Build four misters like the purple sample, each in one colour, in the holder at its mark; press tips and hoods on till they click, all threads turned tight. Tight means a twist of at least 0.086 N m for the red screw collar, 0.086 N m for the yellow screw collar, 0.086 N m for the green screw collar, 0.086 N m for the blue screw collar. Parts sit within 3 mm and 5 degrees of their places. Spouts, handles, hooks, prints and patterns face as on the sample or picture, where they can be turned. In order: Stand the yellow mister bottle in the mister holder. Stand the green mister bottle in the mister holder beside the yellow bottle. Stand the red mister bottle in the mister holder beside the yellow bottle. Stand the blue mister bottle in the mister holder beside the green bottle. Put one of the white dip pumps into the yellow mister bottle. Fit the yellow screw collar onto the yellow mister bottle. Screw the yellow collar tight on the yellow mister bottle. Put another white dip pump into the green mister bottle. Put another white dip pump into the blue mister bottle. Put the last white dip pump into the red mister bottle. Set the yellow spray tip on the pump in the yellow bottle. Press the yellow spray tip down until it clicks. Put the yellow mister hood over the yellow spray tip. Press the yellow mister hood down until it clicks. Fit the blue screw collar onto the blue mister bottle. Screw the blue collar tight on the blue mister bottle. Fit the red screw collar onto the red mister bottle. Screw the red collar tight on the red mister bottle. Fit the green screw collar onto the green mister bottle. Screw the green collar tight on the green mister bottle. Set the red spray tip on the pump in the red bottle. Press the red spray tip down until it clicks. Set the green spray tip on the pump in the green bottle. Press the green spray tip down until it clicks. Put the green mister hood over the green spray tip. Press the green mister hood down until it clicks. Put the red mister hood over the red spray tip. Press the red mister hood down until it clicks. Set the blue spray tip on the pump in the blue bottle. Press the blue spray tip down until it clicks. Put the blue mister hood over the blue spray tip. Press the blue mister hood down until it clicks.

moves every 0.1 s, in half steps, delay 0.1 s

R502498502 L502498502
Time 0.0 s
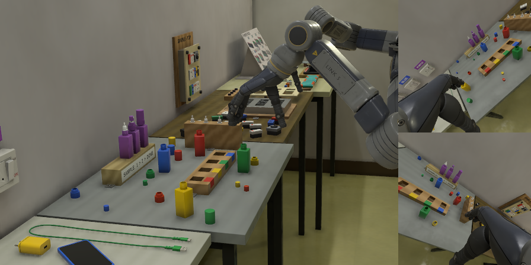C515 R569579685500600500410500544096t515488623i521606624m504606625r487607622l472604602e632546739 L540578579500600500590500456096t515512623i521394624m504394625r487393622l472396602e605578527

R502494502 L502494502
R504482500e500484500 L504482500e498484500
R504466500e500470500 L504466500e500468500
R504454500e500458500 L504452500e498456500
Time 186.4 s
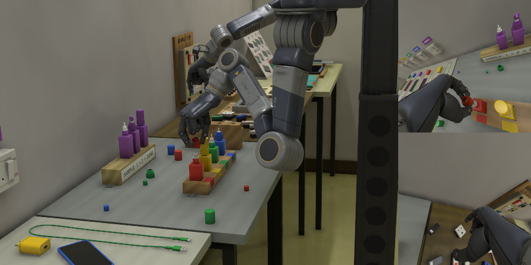C515 R504596777500600500431500572047t515504624i515589625m506543574r490540566l478539560e594516777 L501603628500600500596500529018t515471624i524438626m506437625r490457556l478458551e553598579

hold
hold
hold
L501516496503500501500
L501532496505500503500
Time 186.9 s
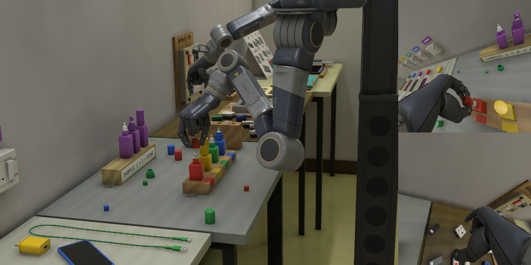C515 R503596777500600500431500572047t515504624i515589625m506543574r490540566l478539560e594516777 L500603628500600500596500529018t515471624i524438626m506437625r490457556l478458551e553598578

L501536496
L501532497
L501526497
L502518499
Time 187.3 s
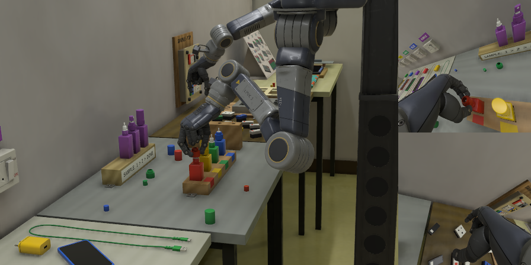C515 R503596777500600500431500572047t515504624i515589625m506543574r490540566l478539560e594516777 L500610627499600502596500529018t515471624i524438626m506437625r490457556l478458551e558597572

L502508499
hold
L501502497
hold
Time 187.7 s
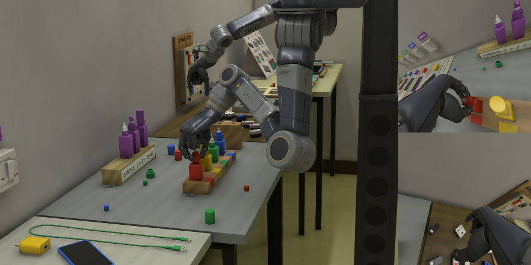C515 R503596777500600500431500572047t515504624i515589625m506543574r490540566l478539560e593516777 L500613628499600502596500529018t515471624i524438626m506438625r490457556l478458551e558596571

L501502497500504500500
L499502498500528500500
L499502498498556501500
L501502497499580503500
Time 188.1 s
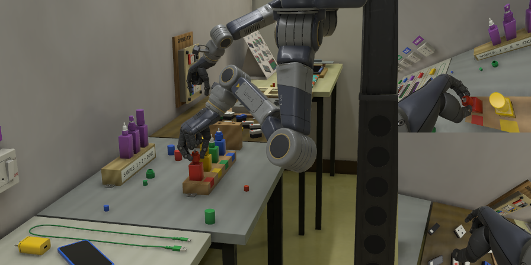C515 R503596777500600499431500572047t515504624i515589625m506543574r490540566l478539560e593516777 L500613628499600502599501515018t515471624i524438626m506438625r490457556l478458551e558594567

L502504499501598502500
L504504499500606500500
L504504499501604502500
L502502499501590502500
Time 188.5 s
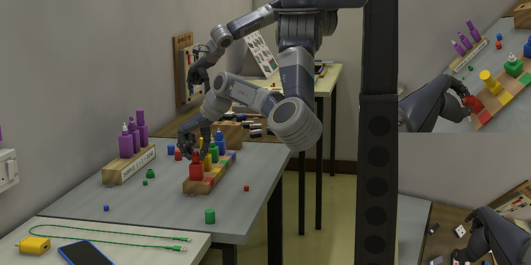C515 R504596777500600500431500572047t515504624i515589625m506543574r490540566l478539560e593516777 L501613628500600502584501446018t515471624i524438626m506438625r490457556l478458551e556571543

L499502498501574502500
L500502500501568502500e432386490
L500502500501566502500
L499502498501564502500e456458512
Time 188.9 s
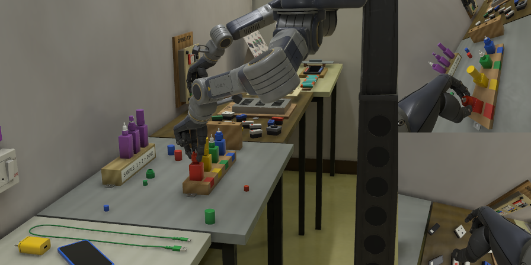C515 R503596777500600500431500572047t515504624i515589625m506543574r490540566l478539560e593516777 L500613628500600502542501409018t515471624i524438626m506438625r490457556l478458551e543543534

L497502499501564504500e483524512
L500502500501570504500e486554515
L503502501501588502500
L503502501499604503500
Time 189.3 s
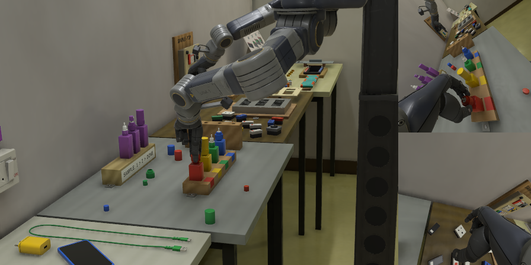C515 R504596777500600500431500572047t515504624i515589625m506543574r490540566l478539560e594516777 L500613627499600502492502400018t515471624i524438626m506438625r490457556l478458551e537542537

L501502502499610503500e412508560
L501502502499610503500
L503502501499610503500e413492576
L503502501501610502500e417484583
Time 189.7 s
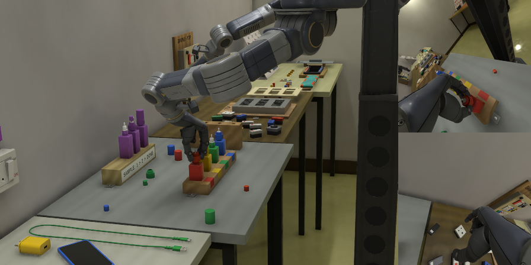C515 R503596777500600500431500572047t515504624i515589625m506543574r490540566l478539560e593516777 L500613628499600502423500437018t515471624i524438626m506438625r490457556l478458551e520545548

L502502499501610502500e425478587
L503502501499610503500t500488497i499508497m500504499e434470588
L503502501499610504500e444468587
L503502501499610504500
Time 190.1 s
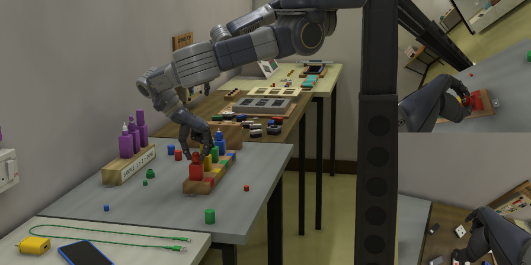C515 R503596777500600500431500572047t515504624i515589625m506543574r490540566l478539560e594516777 L500613627499600502401499513018t515471624i524438626m506438625r490457556l478458551e505540565

L502502499499610503500e466478576
L502502499499604503500
L503502501499584503500
L503502501498558501500
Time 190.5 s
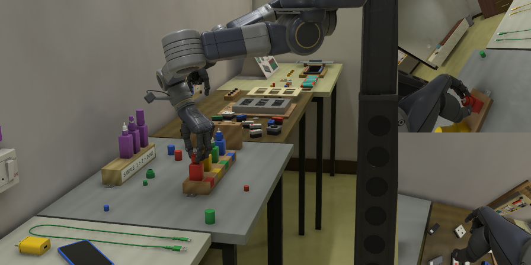C515 R503596777500600500431500572047t515504624i515589625m506543574r490540566l478539560e594516777 L500613627499600502438497578018t514471624i524438625m506438625r490457556l478458551e497535579

L503502501500530500500
hold
hold
L503500501t501492498i499505499m500502499
L503498501500498500500t500498500i500501500m500501500e499496503
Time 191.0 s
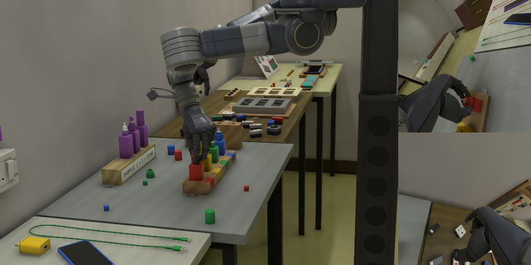C515 R503596777500600500431500572047t515504624i515589625m506543574r490540566l478539560e594516777 L500613627499600502453498588018t514471624i524438625m506438625r490457556l478458551e496533583

L502500499502476499500t500501500i500499500m500499500e502500493
L502500499501448497500t500502500i500498500m500498500
L502500499501424497500t500503500i500496500m500496500
L502500499501406497500t501505500i500493500m500494500r500500501l500500501e520526452
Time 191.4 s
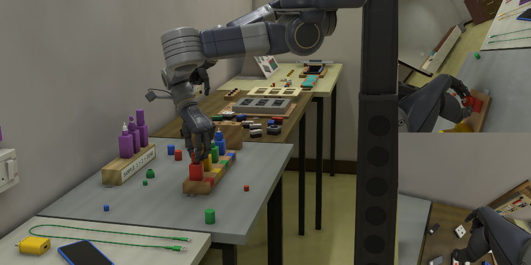C515 R503596777500600500431500572047t515504624i515589625m506543574r490540566l478539560e594516777 L500613627499600502437498578022t514473625i524437626m506436625r490457556l478458551e497534581

L501500497501398497500t501505500i500492500m500493500r500503503l500502504
L501498497501398497500r500502506l500501503e535520432
L502498499502398499500r500501504l500501504
L502500499502398499500r500500502l500500503e552516425
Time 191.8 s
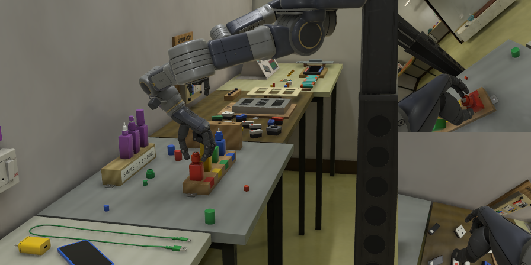C515 R503596777500600500431500572047t515504624i515589625m506543574r490540566l478539560e594516777 L500613628499600502401499514035t514478625i524428626m506429625r490459559l478459554e503540568

L504500499501400497500r500500502l501502504
L501498497501400497500e569514426
L502498499501398497500r500500502l501501503e576508428
L501500497501398497500r500500502
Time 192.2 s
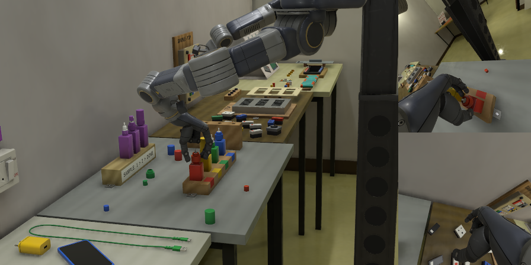C515 R503596777500600500431500572047t515504624i515589625m506543574r490540566l478539560e594516777 L500613628499600502420500441036t515479624i524427626m506428625r490459563l478461558e516543551

L502500499502398499500r500500502e580496441
L502498499502400499500r500500502
L502498499501414497500e550470465
L502500499501428497500
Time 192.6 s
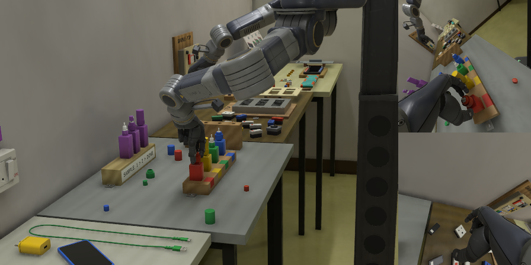C515 R503596777500600500431500572047t515504624i515589625m506543574r490540566l478539560e594516777 L500613627499600502484501401036t515479624i524427626m506428625r490459565l479461560e533542538

L502500499502434499500e521472487
L503498501502436499500e534514487
L504498501501438497500e548564493
L502500499501436497500
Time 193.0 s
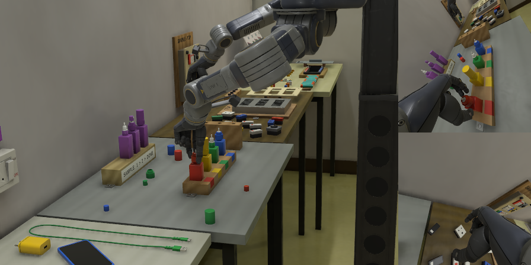C515 R503596777500600500431500572047t515504624i515589625m506543574r490540566l478539560e594516777 L501613627499600502535502406036t515479624i524427626m506428625r490459566l479461560e540538534

L500500500500428500500
L499500498500416500500
L497498499499406498500
L497498499499400498500
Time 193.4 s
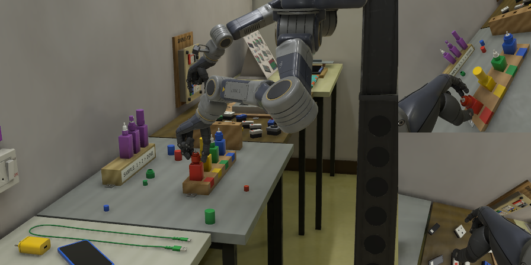C515 R503596776500600500431500572047t515504624i515589625m506543574r490540566l478539560e594516777 L501613628499600503579502438036t515479624i524427626m506428625r490459566l479461560e554563538

L497500499499396498500
L499500498499396498500
L501500497499406496500e507596647
L506502498497426497500e522572634
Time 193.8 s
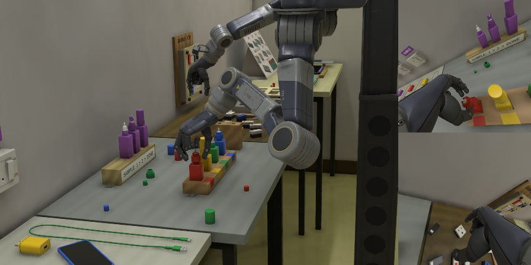C515 R503596777500600500431500572047t515504624i515589625m506543574r490540566l478539560e593516777 L500613628498600504599501511036t515479624i524427626m506428625r490459566l479461560e558590561

L508504499497452497500
hold
L503504497497496499500
hold
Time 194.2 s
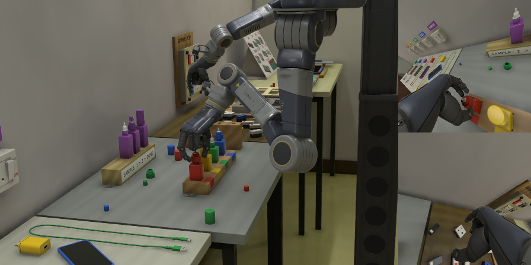C515 R503596777500600500431500572047t515504624i515589625m506543574r490540566l478539560e594516777 L500613628499600503588500548036t515479624i524427626m506428625r490459566l479461560e561601582

hold
hold
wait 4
L501500497
hold
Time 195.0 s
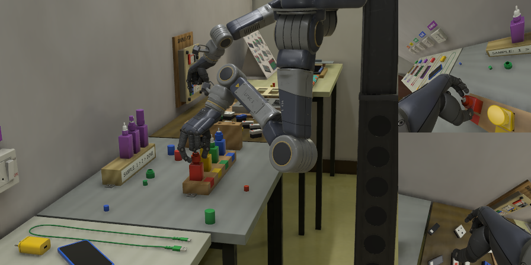C515 R503596777500600500431500572047t515504624i515589625m506543574r490540566l478539560e594516777 L500613628499600502588500548036t515479624i524427626m506428625r490459566l479461560e561601582

hold
L503502497t500492500i499509500m500507500
Lt501498500i499503500m500501500
Lt501493499i499505499m500503499r500500499l500500499
Lt500495500i500507499m500505500r500501500l501500500
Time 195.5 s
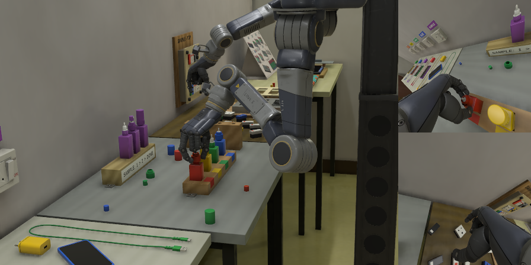C515 R503596777500600500431500572047t515504624i515589625m506543574r490540566l478539560e594516777 L501614627499600502588500548028t515475625i523432626m506431625r490459566l479461560e561600581

Lt500496500i500506500m500504500
L502500499502504499500t500502500i501500500m500504500r500500501
L500500500501526502500t500499500i500501500
L499500498499552503500t500494499i500504499r500500499l500500499
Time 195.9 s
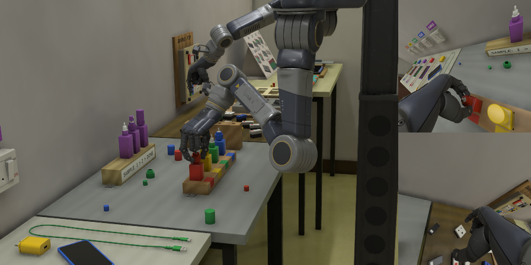C515 R503596777500600499431500572047t515504624i515589625m506543574r490540566l478539560e594516777 L500614628499600502592500540022t515473624i524436626m506436625r490460566l479461560e560599577

L501500496501576502500t501489498i499506499m500503499r500500497l500500497
L503500497501592502500t501489497i499506498
L505500496501600502500t501489497i499506498m500504498r500500497l501500497e504392375
L504500499501602502500t501489497i499507498m500505498r500500497
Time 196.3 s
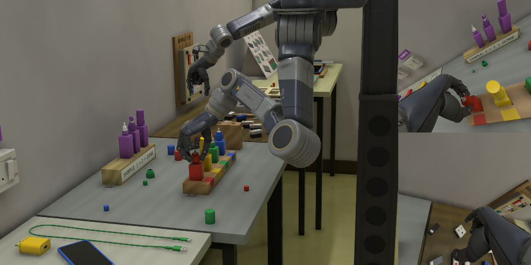C515 R503596777500600500431500572047t515504624i515589625m506543574r490540566l478539560e594516777 L501614627499600502599501486019t515470624i524437626m506436625r490460563l479461557e558586556

L502500499501598502500t501488497r500500497l501500498
L502500499501594502500r500500497l500500498
L500500500501580502500r500500497l500500498
L500500500501566502500l500500498
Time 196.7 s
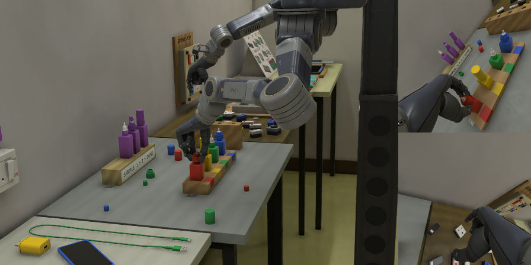C515 R503596777500600500431500572047t515504624i515589625m506543574r490540566l478539560e593516777 L501614627500600501565501424018t515470624i524437625m506437625r491460560l479461554e551557536

L500500500501562502500
L497500499501560502500r499499498l500499499e445434513
L497500499501560502500e478502509
L500500500501562502500
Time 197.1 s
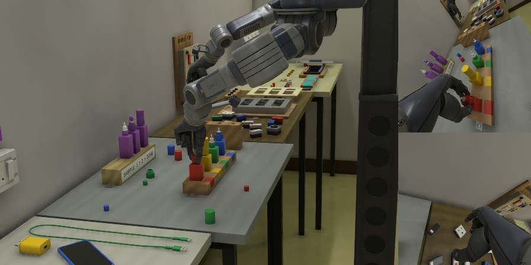C515 R503596777500600500431500572047t515504624i515589625m506543574r490540566l478539560e594516777 L501614627499600501524501403018t515470624i524437626m506437625r490460557l479460552e537535535

L503500501501566502500r500498499l500499499
L502500499501580502500t501490497
L502500499501594502500t501491497i499506498m500504498l500499499e434522544
L501500502499600503500t501492498m500503499r500498499
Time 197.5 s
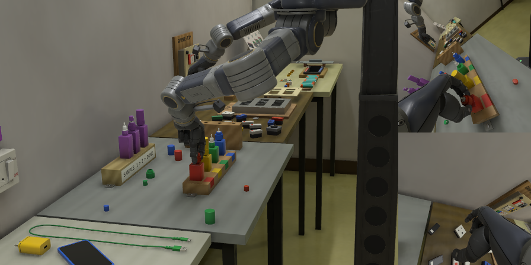C515 R503596777500600500431500572047t515504624i515589625m506543574r490540566l478539560e594516777 L501614627499600502469502405018t515470624i524437626m506437625r490458556l478459551e532543539

L501500502499602504500t501490497m500504498e416500567
L504500499499602503500t502488497i498506498
L504500499499602503500i498507498m500505498e426486576
L502500499499600503500
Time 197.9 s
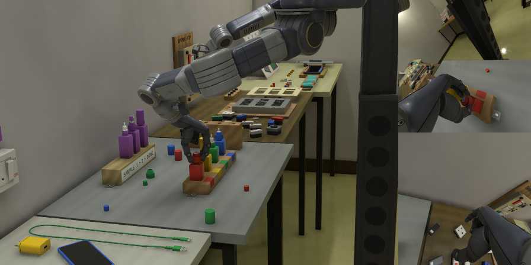C515 R503596777500600500431500572047t515504624i515589625m506543574r490540566l478539560e594516777 L501614627499600503411500454019t515471624i524437625m506437624r490457556l478459551e515543552

L502500499499600503500t501488497m500504499e441482580
L501500497499600504500
L501500497499602504500t501490497i499506498m500503499e459480574
L502500499499602503500t500492498i499505499m500502499
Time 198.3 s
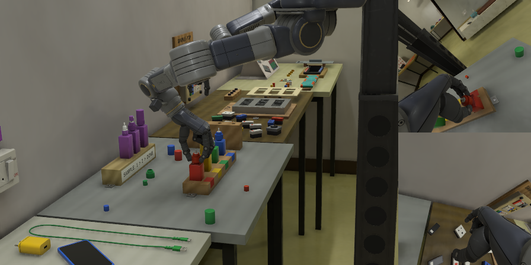C515 R503596777500600500431500572047t515504624i515589625m506543574r490540566l478539560e594516777 L501614627499600503404498528019t515471624i524437625m506437625r490457556l478459551e503540568

L502500499499594503500e473476561
L502500499499576503500
L502500499499554503500m500503499
L501500497500528500500
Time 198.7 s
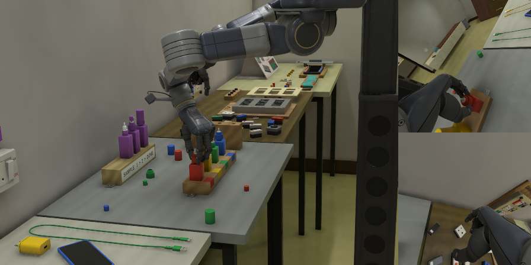C515 R503596777500600500431500572047t515504624i515589625m506543574r490540566l478539560e594516777 L501614628499600502441498580019t515471624i523437626m506437625r490457556l478459551e497535581

hold
hold
hold
L502498499t500496499i500502499m500501499
L502498499501494502500t500501500i500499500m500499500
